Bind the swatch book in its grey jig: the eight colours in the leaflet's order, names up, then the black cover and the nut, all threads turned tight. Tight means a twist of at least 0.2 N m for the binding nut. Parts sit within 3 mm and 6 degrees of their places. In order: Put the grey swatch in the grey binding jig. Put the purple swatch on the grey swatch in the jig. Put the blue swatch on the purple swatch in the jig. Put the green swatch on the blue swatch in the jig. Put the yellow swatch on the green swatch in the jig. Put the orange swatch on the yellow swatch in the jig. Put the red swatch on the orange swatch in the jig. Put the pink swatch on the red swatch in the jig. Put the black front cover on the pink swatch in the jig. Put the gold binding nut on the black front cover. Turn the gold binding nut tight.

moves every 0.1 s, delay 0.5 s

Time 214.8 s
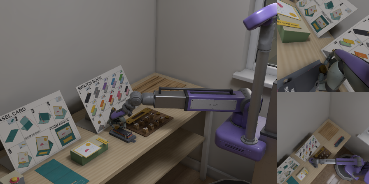C527 R468779686501600501401501511014t517524604i517572605m506536586r492531578l482532570e521729685

R500499500499452500500
R500500500499462499500
R500500500499476499500
R501499500499489499500
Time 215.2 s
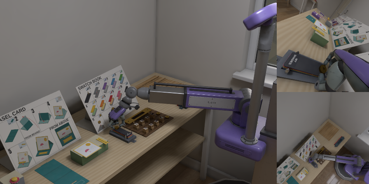C527 R468779686500600501420500439014t517524604i517572605m506536587r492531578l482532570e515730701

hold
hold
hold
Rt500503500i500497500
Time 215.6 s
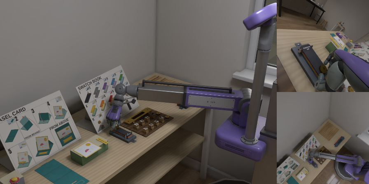C527 R467779686499600500469500405014t517524604i517572605m506536587r492531578l482532570e499730710

Rt501505500i501495500
Ri500499500
R501499501t500503500i500500499
hold
hold
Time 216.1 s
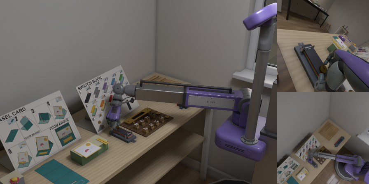C527 R467779686500600500475500403014t517524604i517572605m506536587r492531578l482532570e496730711

Rt500501500
Rt500501500
Rt500502500
hold
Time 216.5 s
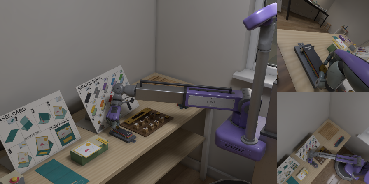C527 R467779686500600500474500403010t518529604i517571605m506536587r492531578l482532570e496730711

Rt500501500
R501499500t500499499i500498499m500500499r500500499l501500500
Rt500501499i500496499m500498496r500499496l501499496
Rm500498496l502499496
Rt500502499i500497499m500498496r500499496l502499496
Rt500503499m500498496r500499496l501500496
